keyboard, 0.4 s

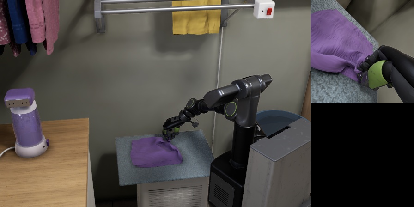R 66 1101 1573, -6 100 4, -100 -6 2, 0, tips 16 47 109, 23 60 112, 7 58 111, -12 47 62, -26 44 56. Camera 1149, 0 50 87, 100 1 0

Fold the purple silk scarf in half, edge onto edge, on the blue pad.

> d2 r1 w2 thumb -1 -1 1 ring 0 0 -3 little 0 0 -3
